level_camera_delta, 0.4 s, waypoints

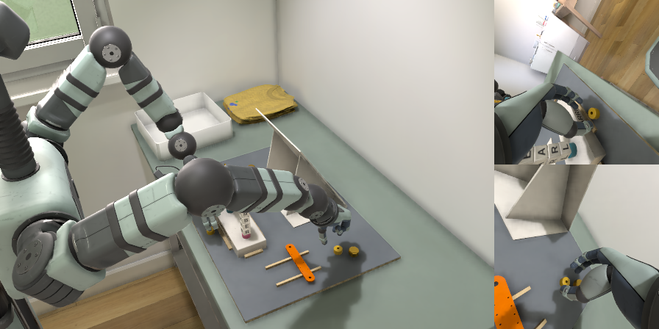R 140 806 820, -3 100 3, 73 0 68, 34, tips 13 16 104, 20 63 105, 5 63 106, -8 34 55. L -155 819 909, 16 98 6, -35 0 94, 34, tips 12 -16 104, 20 -63 105, 5 -63 105, -8 -34 55. Base. Camera 1629, -4 58 81, 100 7 0

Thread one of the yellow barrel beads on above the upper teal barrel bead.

R516514498497504497499t500500500i500499500m500500500r500500500 L500500500500500500501t500500500i500499500m500500500r500499500 B500500500
